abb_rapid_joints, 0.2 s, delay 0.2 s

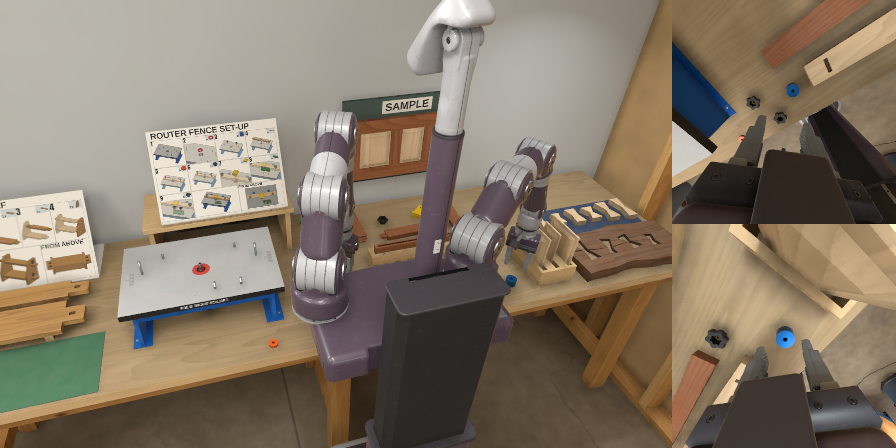R joints 55 56 21 79 0 23 -10, 311 -547 90, 0 0 -100, -71 -71 0, 50. L joints -26 19 32 117 -3 12 -15, 323 64 201, 1 1 -100, -69 -72 -1, 50. Torso joints 855. Base. Camera -714 377 1173, 77 -22 -60, -27 -96 1
T_ROB_R: MoveAbsJ [55.0,56.3,20.7,79.4,0.4,23.4,-10.4], vmax, fine, tool0;
T_ROB_R: g_MoveTo 49.5;
T_ROB_L: MoveAbsJ [-25.6,19.2,31.7,116.8,-2.6,12.1,-15.5], vmax, fine, tool0;
T_ROB_L: g_MoveTo 49.8;
Set_torso [855.0];
Set_base [0.0,0.0,0.0];

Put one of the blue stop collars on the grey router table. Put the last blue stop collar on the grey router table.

T_ROB_R: MoveAbsJ [55.0,56.2,20.8,79.6,0.5,23.3,-10.5], vmax, fine, tool0;
T_ROB_L: MoveAbsJ [-30.3,34.2,36.5,106.1,-1.2,2.6,-22.4], vmax, fine, tool0;
Set_base [0.0,-0.1,0.0];
